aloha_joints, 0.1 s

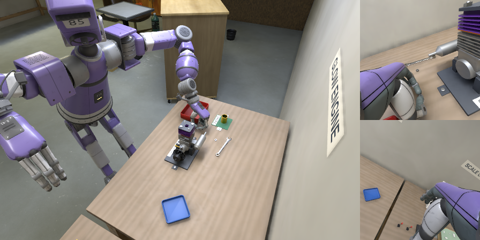R joints 29 113 20 105 105 -71 23, 447 -381 385, 0 0 -100, 100 0 0, 96, tips 15 -12 123, 21 106 124, 4 106 125, -13 107 122. L joints 113 73 -122 121 28 -37 98, 465 244 16, 5 -31 -95, -99 -17 0, 0, tips 18 -35 107, 19 -55 108, 7 -44 66, -10 -42 59. Torso joints 443. Base. Camera 876 -425 796, -46 58 -68, 79 61 -1
[1.977, 1.271, -2.125, 2.110, 0.483, -0.653, 1.713, 0.00, 0.018, -0.035, 0.107, 0.019, -0.055, 0.108, 0.007, -0.044, 0.066, -0.010, -0.042, 0.059, 0.499, 1.966, 0.353, 1.831, 1.836, -1.244, 0.398, 1.00, 0.015, -0.012, 0.123, 0.021, 0.106, 0.124, 0.004, 0.106, 0.125, -0.013, 0.107, 0.122, 0.443, 0.000, 0.000, 0.000]

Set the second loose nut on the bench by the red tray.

[1.956, 1.256, -2.136, 2.083, 0.444, -0.626, 1.743, 0.00, 0.018, -0.038, 0.105, 0.019, -0.052, 0.106, 0.007, -0.044, 0.065, -0.010, -0.043, 0.058, 0.500, 1.967, 0.354, 1.831, 1.836, -1.245, 0.398, 1.00, 0.015, -0.012, 0.123, 0.021, 0.106, 0.124, 0.004, 0.106, 0.125, -0.013, 0.107, 0.122, 0.442, 0.000, 0.000, 0.000]
